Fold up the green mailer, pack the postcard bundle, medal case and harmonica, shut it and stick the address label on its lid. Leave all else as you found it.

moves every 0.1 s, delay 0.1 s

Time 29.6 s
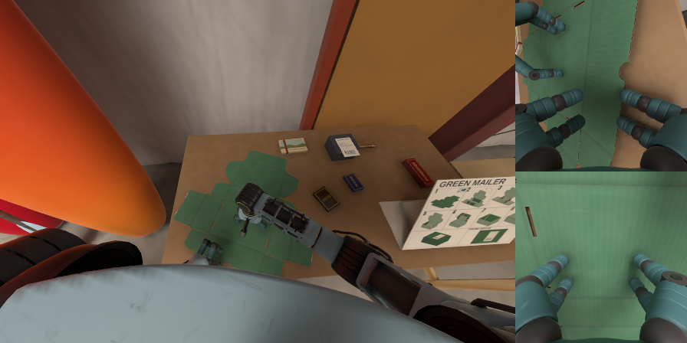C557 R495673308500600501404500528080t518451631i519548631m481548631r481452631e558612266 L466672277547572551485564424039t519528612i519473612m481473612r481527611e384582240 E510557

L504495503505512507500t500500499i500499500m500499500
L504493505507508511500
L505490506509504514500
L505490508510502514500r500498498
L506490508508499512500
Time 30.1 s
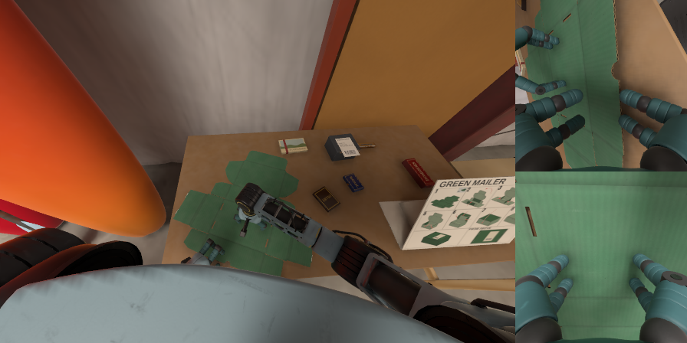C557 R496673308500600501404500529080t518451631i519548631m481547631r481452631e559612266 L467669277544574551466566433038t519527612i519472612m481473612r481530614e383581243 E510557

L506492509506497508500r500497497
L506495512504492505500r500497497
L505500515502488502500r500497497e512516490
L505503518501483501500e516520487
L505504519501481500500r500498498e518521486
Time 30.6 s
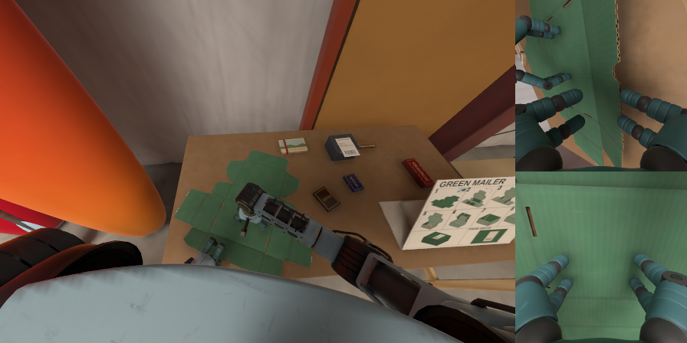C557 R496673309500600501404500529081t518451631i519548631m481547631r481451631e559612266 L467667279530575559467566433038t519527612i519472612m481472612r481527611e387585239 E510557

R502511499499501500500 L505504517501486500500
R502510499499502500500
R502509499 Lr500500501
R501509499 L504501509t500501501r500501501
Lr500501502
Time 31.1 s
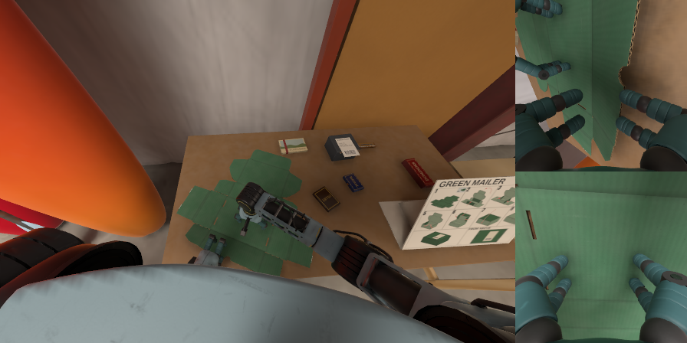C557 R496673309500600501405500530081t518451630i519548631m481547631r481450631e559612266 L467668282521576562476566428038t519527611i519472612m481472612r481526610e391590236 E510557

L504500508502498499500t500501501
Lr500501502
Lr500501501
Lr500501501
L503501505501497500500
L496501494502490502500r500501501
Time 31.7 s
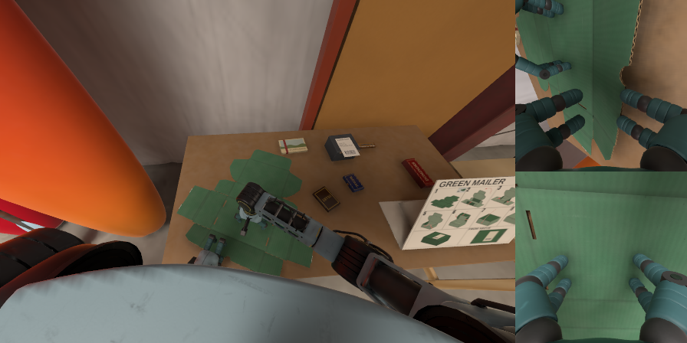C557 R496673309500600501405500530081t518450630i519548631m481547631r481449631e559612266 L467668282521575563476566429039t519528612i519472612m481472612r481527611e391590235 E510557

L490501482502483505500
L490501481502484505500t500499500
hold
L498500495
Lt500500499r500500499
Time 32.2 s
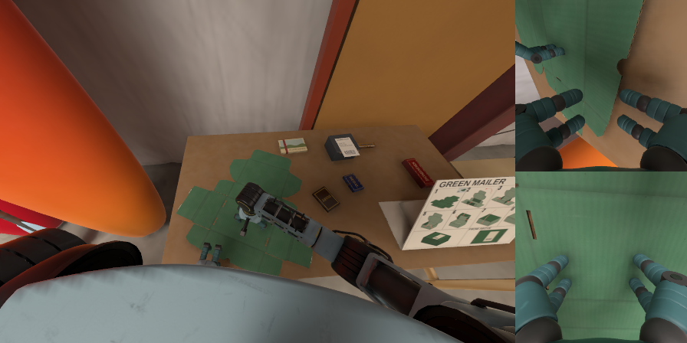C557 R496673309500600501405500530081t518451630i519548631m481547631r481450631e558612266 L463668277506574567485567427039t519527612i519472612m481472612r481528612e394591228 E510557

L500500500
hold
hold
L499500500
hold
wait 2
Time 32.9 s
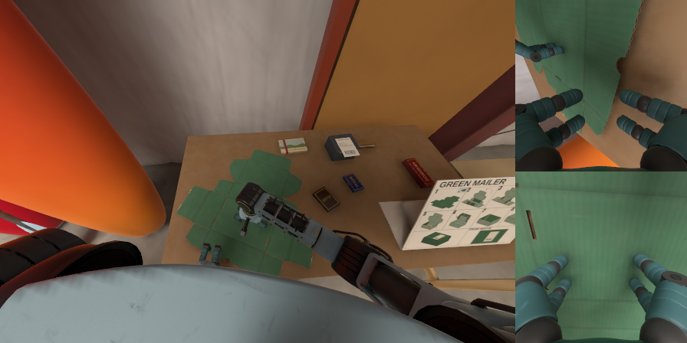C557 R496673309500600501405500530081t518451630i519548631m481547631r481450631e558612265 L463668276506574567485567427038t519527611i519472612m481472612r481527611e394591227 E510557

R504510502499504500500 L500505501
R507510505499506500500 L500509502
R507510505 L501512503
L502511505
R506511504500502500500 L503510506
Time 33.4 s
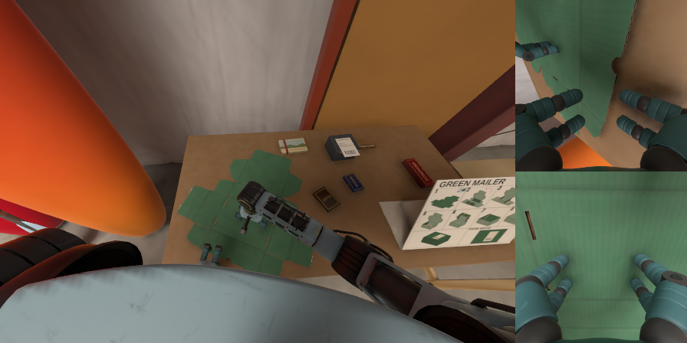C557 R497673310500600500406500534081t518451631i519549631m481549631r481451631e559612266 L464671277506574567485567427038t519527611i519472612m481472612r481527611e396592228 E510557

L504508508
R505512503 L504506508
R504512502499500500500 L504503510
R504512501499499500500 L504502511t500501501
L504501512500500499500t500502502
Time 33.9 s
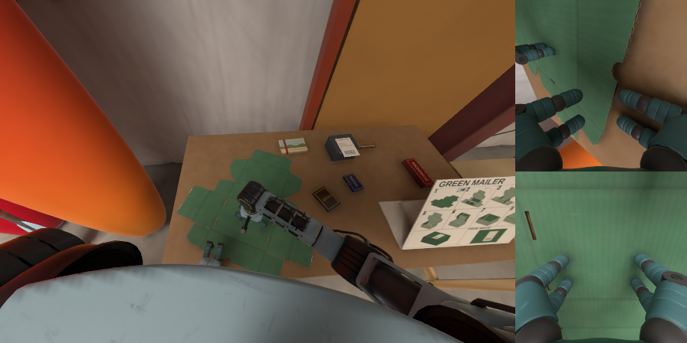C557 R497673310500600500406500535082t518451631i519549631m481549631r481452631e559612266 L465673280506574567485567427037t519526610i519472612m481472612r481527611e397594228 E510557

R504512501500498500500 L503500509499500496500
L501499506499501491500
L499498506498502485500t500502502
R504512501499499500500 L498498506497504480500
L499497507496507479500
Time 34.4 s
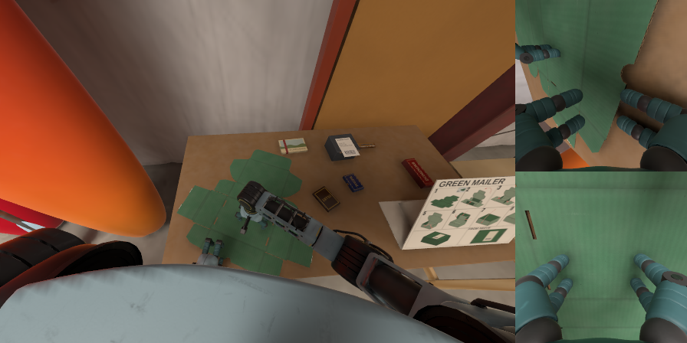C557 R497673310500600500406500534082t519452631i519549631m481549631r481452631e559612266 L465673281516574565492567426040t519529613i519472612m481472612r481527611e394593231 E510557

L500498507496510482500
L502499507497514488500t500499499r500501501
L503500507498519494500
L504500504499522498500t500498498
L503500502500523500500
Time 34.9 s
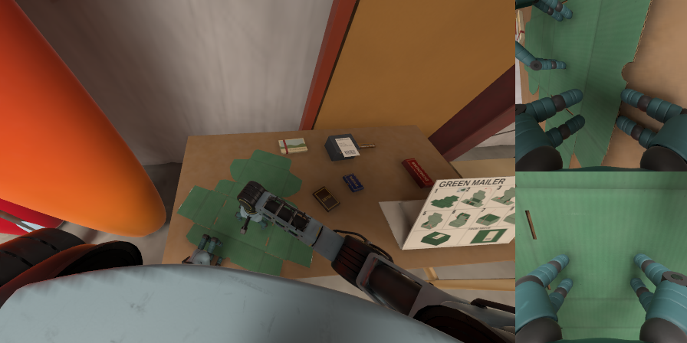C557 R497673310500600500406500534082t519452631i519549631m481549631r481452631e559612266 L466672282543572555490564424040t519529613i519472612m481472612r481527611e385584240 E510557

L503499501501520502500
L503498501503517504500r500501501
L503496502505512507500r500501501
L504493503508508510500
L505491504509504513500
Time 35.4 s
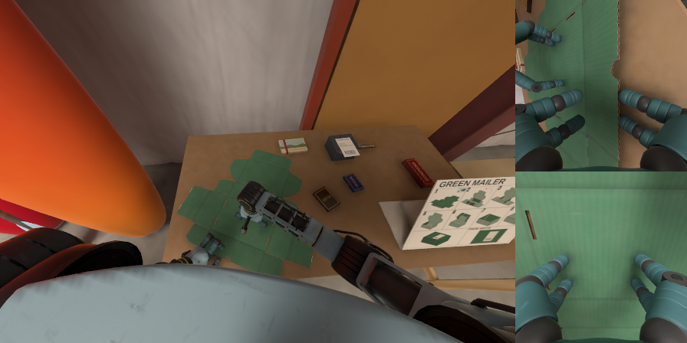C557 R497673310500600500406500534082t519452631i519549631m481549631r481452631e559612266 L467671281551573546468565431038t519527611i519472612m481472612r481529613e382581248 E510557

L505489505510502514500r500499499
L505490505508499512500r500498498
L505491505505496508500e505509496
L505495507503491505500r500497497
L505499511501487502500
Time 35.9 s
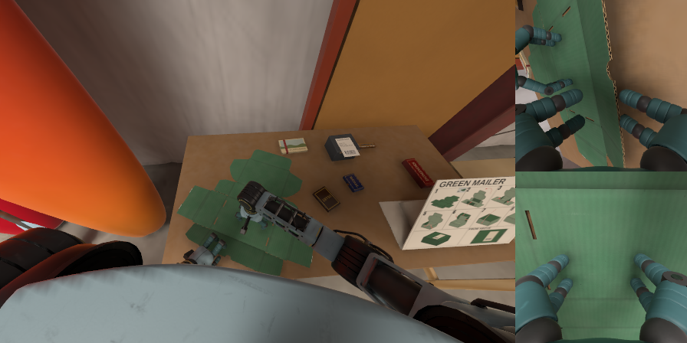C557 R497673310500600500406500534082t519452631i519549631m481549631r481452631e559612266 L468667282539574554458567438038t519527611i519472612m481472612r481530614e384583246 E510557

L504502514500482501500r500496497
L503503515500480500500r500497497
R504510502499500500500 L502503511500485501500
R504509503500501500500 L502501507r500498498
hold
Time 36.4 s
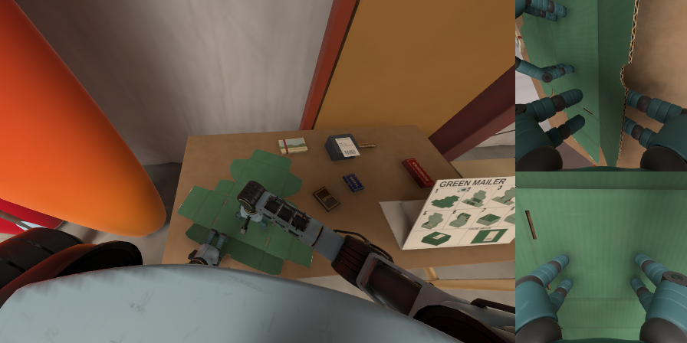C557 R497673310500600500406500535081t519452631i519549631m481549631r481452631e559612266 L468668287525574562473567431038t519527612i519472612m481472612r481527611e389590241 E510557

R504509502500501500500 L501499503500499500500
hold
hold
Lr500499499
L500498503
R504510501499500500500 L493492510497501501500t500500501
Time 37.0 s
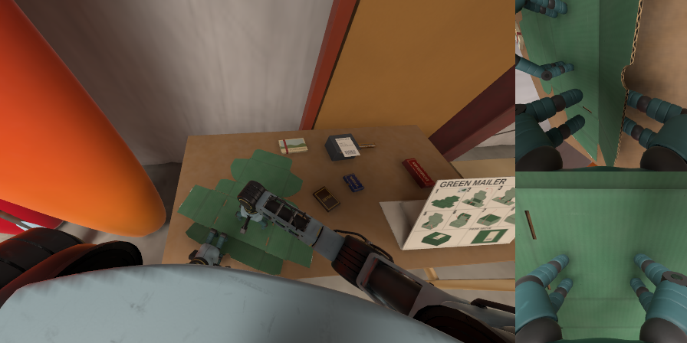C557 R497673310500600500407500536082t518452631i519549631m481549631r481452631e559612266 L468668287524574563474567431039t519527612i519472612m481472612r481527611e390591240 E510557

R504511502499499500500 L485485519494501502500
R504512501499498500500 L481481528491501504500r500499499
L482482533490500505500r500499499
L492487535490500505500t500499499
R504512500500498500500 L502492535489500505500
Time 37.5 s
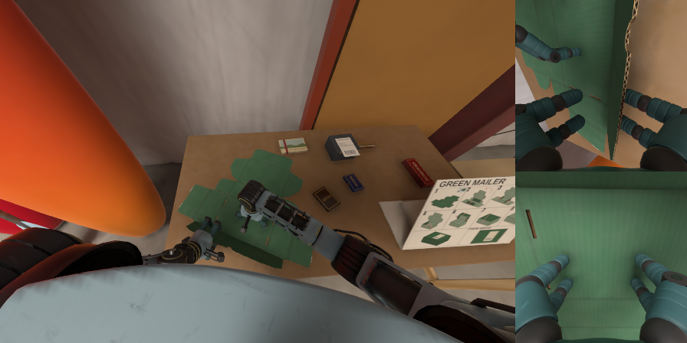C557 R497673311500600500406500535082t519452631i519550631m481549631r481452631e559612266 L461663295521581555471559424040t519528613i519472612m481472612r481527612e384584249 E510557

L510498533490501504500
L513503532491501504500t500499499
L512507529494501502500
R504512501499499500500 L511510526r500501501
L509511521
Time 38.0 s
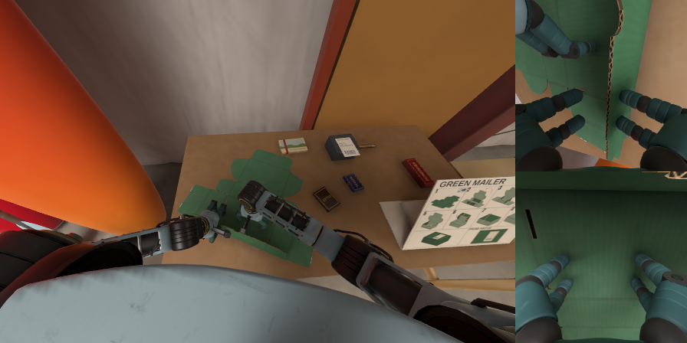C557 R497673311500600500406500535082t519452631i519550631m481549631r481452631e559612266 L465663307517588544468547418038t519527611i519472612m481472612r481526610e388590256 E510557

L507511517r500501502
L505510512t500501501r500501501
L504508508
L502506505
L501503503499500501500t500501501
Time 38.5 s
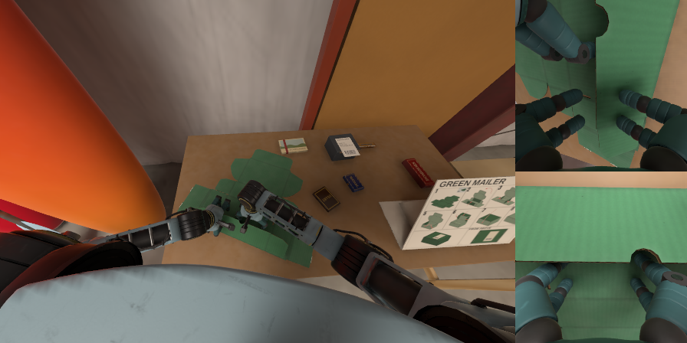C557 R497673311500600500406500535082t519452631i519550631m481549631r481452631e559612266 L467666313517588544468547418038t519527611i519472612m481472612r481527611e391595258 E510557

L499498497496500502500t500502502
R504511501499500500500 L497492493492500503500r500502502
L495480494493500503500e492488510
R504510502500501500500 L494471501494498500500r500501500e489483512
L494470512493489493500r500500499e488480512
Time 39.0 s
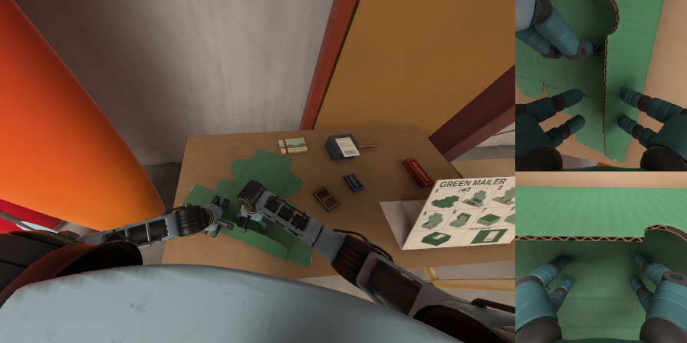C557 R497673311500600500406500535082t519452631i519550631m481549631r481451631e559612266 L465662310515592537467540415040t519529613i519472612m481472612r481528613e390594260 E510557

R504509502 L494477522488479485500r500499499
R504509502499501500500 L493487532481466477500t500499499
L493495540474456471500
L493499544469449469500
L493500546465448470500
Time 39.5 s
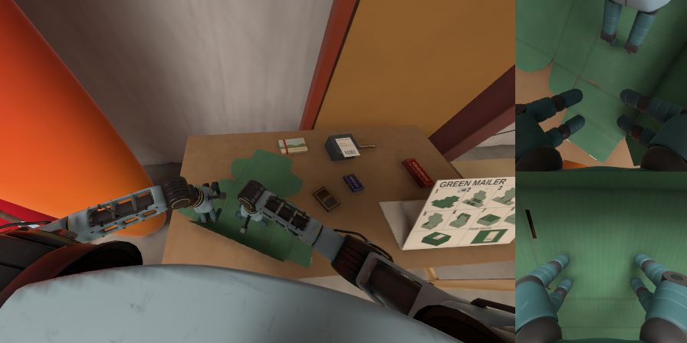C557 R497673310500600500407500536081t518452631i519550631m481549631r481451631e559612266 L462655321529593523516519403039t519528612i519472612m481472612r481528612e387587264 E510557

L493501546461448472500
L493502545459450475500
L494504543458453478500
L494506541459459482500
L495513536467469487500
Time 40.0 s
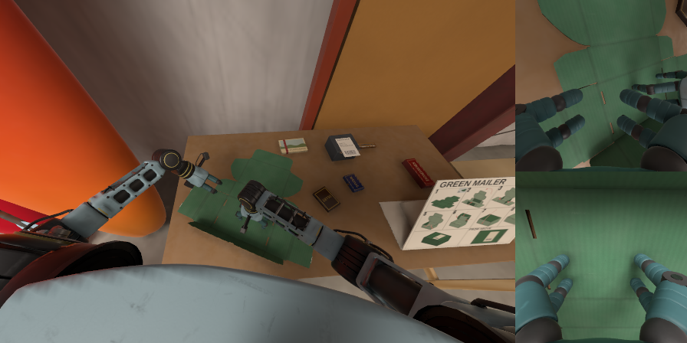C557 R497673310500600500407500536081t518452631i519550631m481549631r481451631e559612266 L459656339555583501572452450039t519528612i519472612m481472612r481527612e395596270 E510557

L495522531476479492500
L496531525487489497500
L496534520
L497526512
L498515506
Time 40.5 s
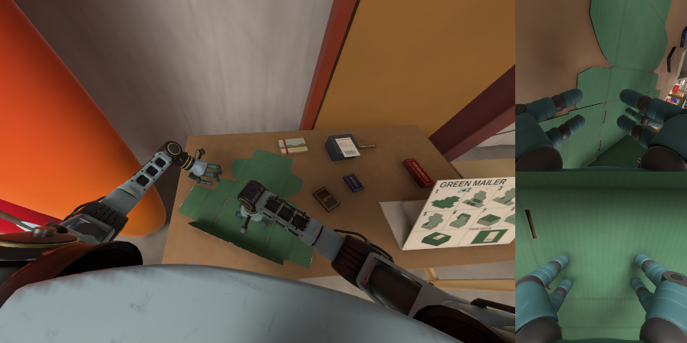C557 R497673310500600500407500536081t518452631i519549631m481549631r481451631e559612266 L457666351565575492574434485039t519528612i519472612m481472612r481528612e409602283 E510557

hold
hold
hold
hold
hold
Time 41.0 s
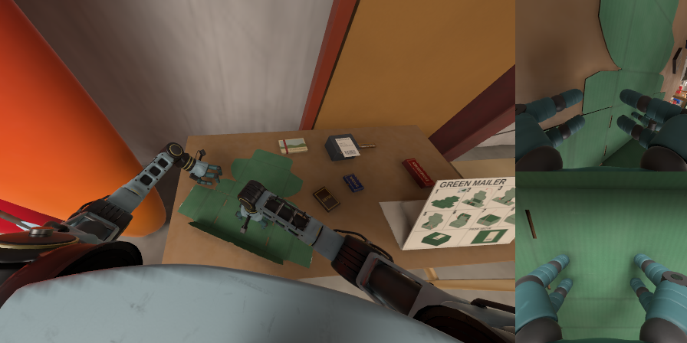C557 R497673310500600500407500536081t518452631i519549631m481549631r481451631e559612266 L457668352564576493575436484039t519528612i519472612m481472612r481528612e411603284 E510557

hold
L501501502
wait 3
R504509501 L501500500
R504509499 L501500498 B502500500
R503509496 L500500495 B505500500
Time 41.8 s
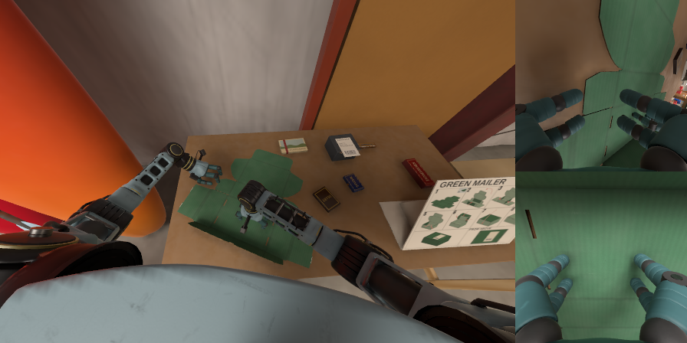C557 R497673310500600500407500536081t518452631i519549631m481549631r481451631e559612266 L457668352564577493575436484039t519528612i519472612m481472612r481528612e411603285 E510557

R503509493 L499501492 B508500500
R502509490 L499501489 B510500500
R502509488 L499501487 B513500500
R502509486 L499501485 B514500500
R501509486 L498501486 B514500500
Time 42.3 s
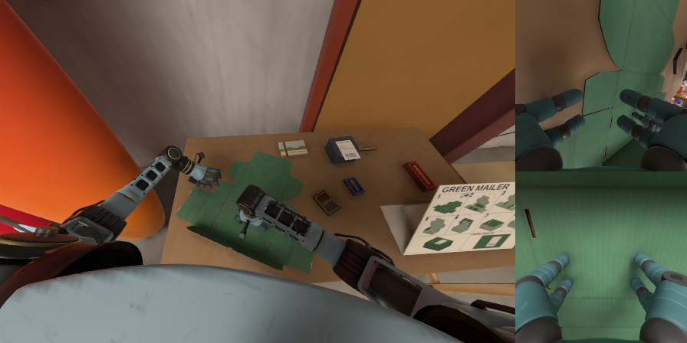C557 R497673306500600500407500536081t518452631i519549631m481549631r481451631e560613263 L456668348564577493575436484039t519528612i519472612m481472612r481528612e408603280 E510557

R501509487 L498501486 B513500500
R502509488 L498500487 B511500500
R502509491 L499500489 B508500500
R503509494 L499500493 B505500500
hold
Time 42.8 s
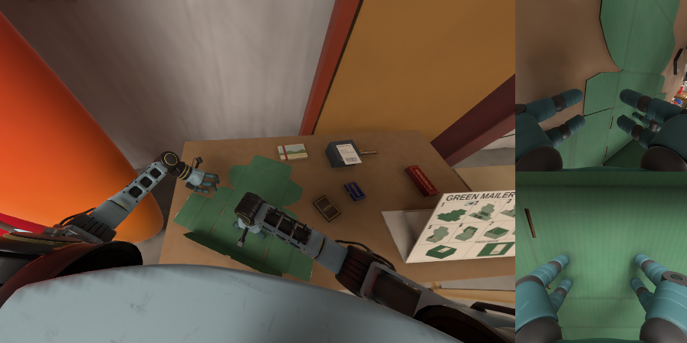C557 R495673300500600500407500536081t518452631i519549631m481549631r481451631e561614260 L455669341564577493575436484039t519528612i519472612m481472612r481528612e404603274 E510557

R503509498
L501500499
hold
R503509499
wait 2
R502505502500501500500 L502503502
R504510503 L503507504
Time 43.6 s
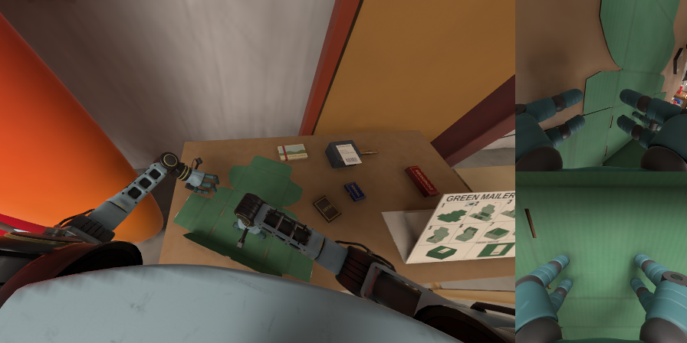C557 R495673300500600500407500536081t518452631i519549631m481549631r481451631e561615260 L455669341564577493575436484039t519528612i519472612m481472612r481528612e403603274 E510557

L504510503
R504511503500501500500 L505511501
L506510500
R504512503 L507509499
L507506498
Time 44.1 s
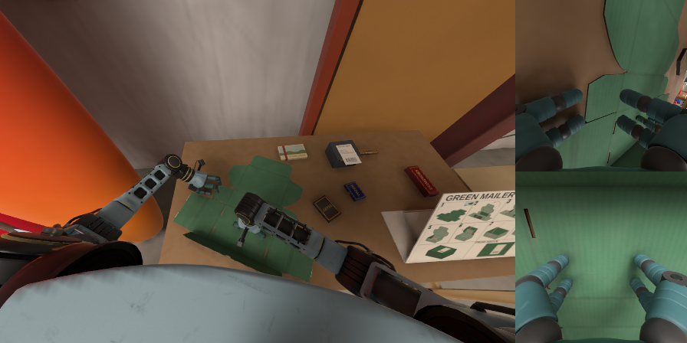C557 R495673300500600500407500537081t518451631i519549631m481549631r481451631e561614261 L457673342564576493575436484039t519528612i519472612m481472612r481528612e406604276 E510557

R503512503500500500500 L508503498
R503512503500499500500 L508502498
R502512503500498500500 L507501499
L507500500496500500500
R503512503 L507499501491500501500
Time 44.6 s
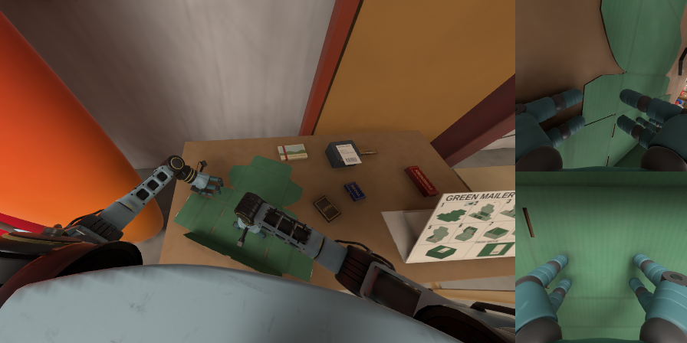C557 R495673301500600500407500536081t519450630i519548631m481547631r481449631e561614261 L458673341563577493575436484039t519528612i519472612m481473612r481528612e407605276 E510557

L507499502484502502500
L507499503480504503500
L508498502479507504500
L508498501481509504500m500502498
L508499499487514503500
